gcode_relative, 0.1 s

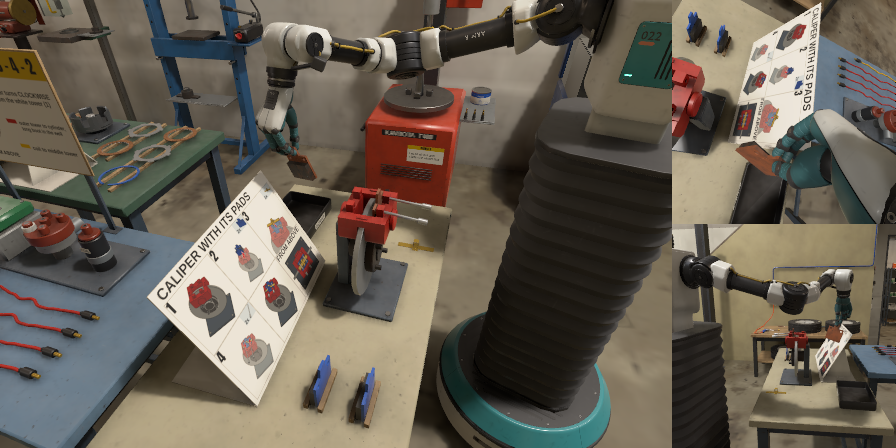R 387 -623 1083, -33 7 -94, 94 -6 -33, 0, tips 15 40 125, 23 55 125, 7 54 125, -10 42 56, -22 42 51. Base. Camera 1016 -62 1490, -65 -46 -60, -56 83 -4

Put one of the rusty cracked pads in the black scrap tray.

G91 G1 X-9.8 Y-11.9 Z-11.9 A-2.3 B1.5 C-7.7 S0.0
